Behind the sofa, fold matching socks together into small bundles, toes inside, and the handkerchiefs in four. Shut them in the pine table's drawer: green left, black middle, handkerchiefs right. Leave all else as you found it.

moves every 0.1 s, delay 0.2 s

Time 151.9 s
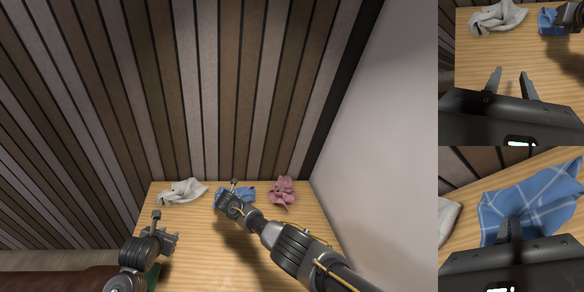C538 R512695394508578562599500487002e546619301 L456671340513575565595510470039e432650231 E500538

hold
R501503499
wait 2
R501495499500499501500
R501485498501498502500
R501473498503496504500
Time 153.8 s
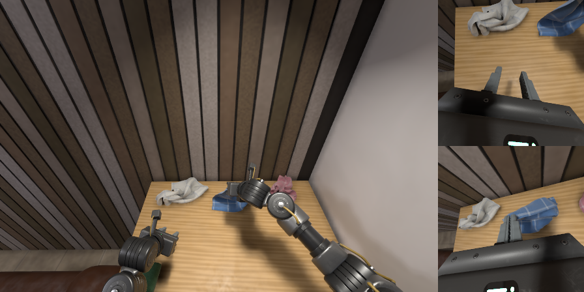C538 R515655382472566570596522517002e580632287 L456671340513575565595510470039e433650231 E500538

hold
hold
hold
hold
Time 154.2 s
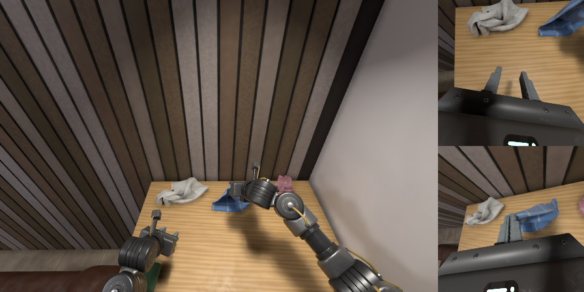C538 R515652380469565570595523520002e581633286 L456671340513575565595510470039e432650231 E500538

hold
hold
R500499500
R498493500501499501500e504496505
R494479500503498500500e509490512
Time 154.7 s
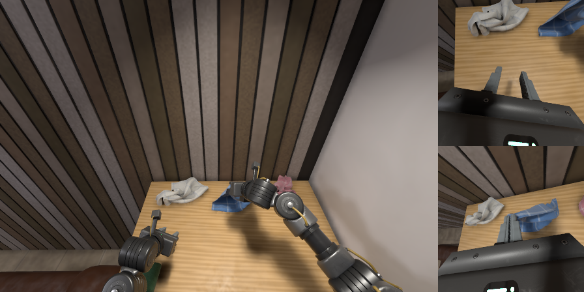C538 R515652380469565570595523520002e581633286 L456671340513575565595510470039e432650231 E500538

R491461498506497499500e513482520
R489446494508496498500e517473528
R489437488511495497500e522464533
R493433482513496496500e526456536
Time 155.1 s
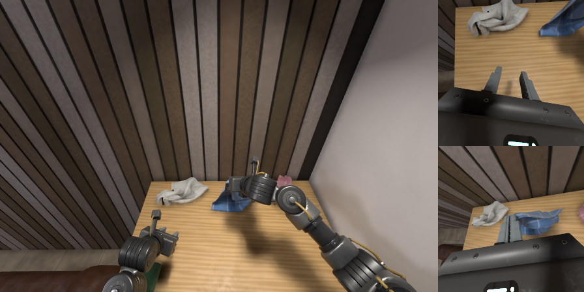C538 R512638379467559574595521525002e586626293 L456671340513575565595510470039e432650231 E500538

R500437477514497495500e527450534
R507444475514497495500e526447529
R513453476513498495500e525449525
R516462478512499496500e521454518
